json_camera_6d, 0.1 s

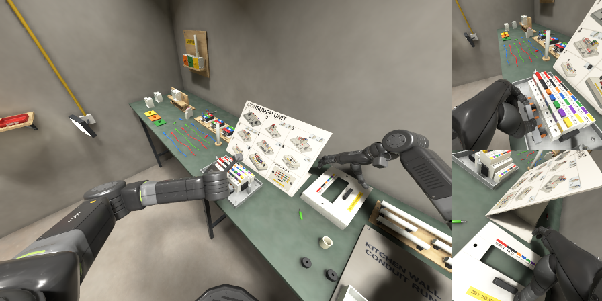R 457 107 604, 10 84 54, -60 -38 70, 96, tips 15 -33 110, 21 126 110, 4 127 112, -13 126 109, -29 121 89. L -10 120 633, 38 45 81, 65 49 -58, 17, tips 14 -24 124, 15 -67 126, 7 -45 65, -10 -42 58, -21 -41 53. Base. Head 10 39. Camera 576, 0 -76 -64
{"right": {"position": [0.457, 0.107, 0.604], "rotation": [-0.794, 0.393, -0.464, -0.600, -0.384, 0.702], "gripper": 0.096, "thumb": [0.015, -0.033, 0.110], "index": [0.021, 0.126, 0.110], "middle": [0.004, 0.127, 0.112], "ring": [-0.013, 0.126, 0.109], "little": [-0.029, 0.121, 0.089]}, "left": {"position": [-0.010, 0.120, 0.633], "rotation": [0.655, -0.748, 0.107, 0.652, 0.489, -0.579], "gripper": 0.017, "thumb": [0.014, -0.024, 0.124], "index": [0.015, -0.067, 0.126], "middle": [0.007, -0.045, 0.065], "ring": [-0.010, -0.042, 0.058], "little": [-0.021, -0.041, 0.053]}, "base": [0.000, 0.000, 0.000], "head": [0.169, 0.680]}

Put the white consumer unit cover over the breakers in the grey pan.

{"right": {"position": [0.457, 0.131, 0.623], "rotation": [-0.794, 0.395, -0.462, -0.599, -0.382, 0.703], "gripper": 0.096, "thumb": [0.015, -0.030, 0.112], "index": [0.021, 0.124, 0.112], "middle": [0.004, 0.126, 0.112], "ring": [-0.013, 0.125, 0.110], "little": [-0.029, 0.121, 0.088]}, "left": {"position": [-0.010, 0.120, 0.633], "rotation": [0.655, -0.748, 0.107, 0.652, 0.489, -0.579], "gripper": 0.002, "thumb": [0.015, -0.030, 0.123], "index": [0.016, -0.060, 0.124], "middle": [0.007, -0.045, 0.064], "ring": [-0.010, -0.042, 0.058], "little": [-0.021, -0.040, 0.053]}, "base": [0.000, 0.000, 0.000], "head": [0.167, 0.680]}
